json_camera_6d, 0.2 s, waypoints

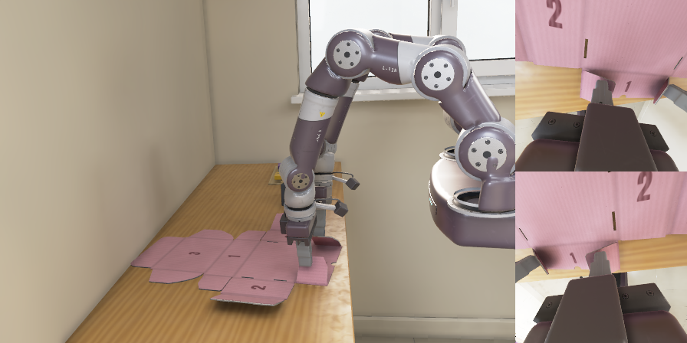R 158 159 1369, -2 100 4, 29 -3 96, 0. L 109 202 1214, 12 88 45, 27 -47 84, 0. Base. Camera 554, -6 -97 -25
{"right": {"position": [0.158, 0.159, 1.369], "rotation": [-0.957, -0.029, 0.290, 0.291, -0.034, 0.956], "gripper": 0.000}, "left": {"position": [0.109, 0.202, 1.214], "rotation": [-0.955, -0.018, 0.297, 0.271, -0.465, 0.843], "gripper": 0.000}, "base": [0.000, 0.000, 0.000]}

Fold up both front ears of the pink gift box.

{"right": {"position": [0.154, 0.184, 1.362], "rotation": [-0.957, -0.028, 0.289, 0.291, -0.077, 0.954], "gripper": 0.000}, "left": {"position": [0.113, 0.220, 1.233], "rotation": [-0.955, -0.019, 0.296, 0.275, -0.426, 0.862], "gripper": 0.000}, "base": [0.000, 0.000, 0.000]}
